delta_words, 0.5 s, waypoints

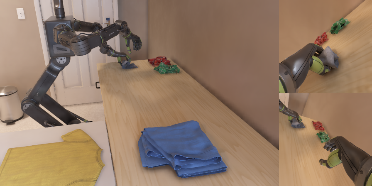R -52 392 1563, 9 98 15, 54 -18 83, 43, tips 15 18 124, 21 76 125, 4 76 125, -12 76 122, -28 78 109. L -125 612 1950, 36 93 9, -91 37 -19, 34, tips 15 -23 124, 21 -71 125, 4 -73 124, -13 -71 122, -28 -72 109. Base. Camera 1423, -1 41 91, 100 2 0

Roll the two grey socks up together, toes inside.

R right 0t500500500i500501500m500501500r500500500l500500500 L right 6 down 1 tipaway 1 tipright 4 close 5t500499500i500503500m500503500r500506500l501506500 B500500500
